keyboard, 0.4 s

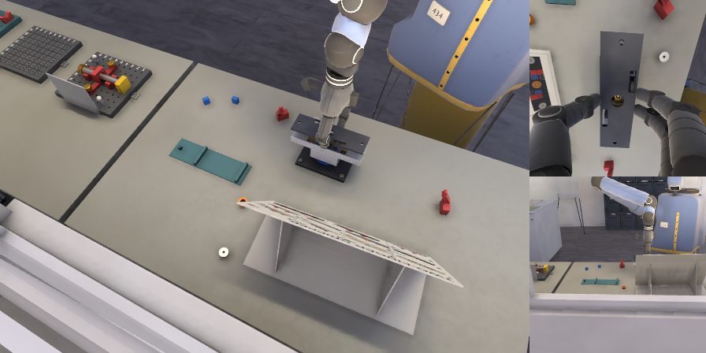R 126 764 600, -1 100 -1, 46 2 89, 53, tips 0 -38 176, 15 37 178, -15 37 178. Base. Camera 1746, -5 85 52, 100 6 0

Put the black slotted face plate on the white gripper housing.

> a1 f12 x15
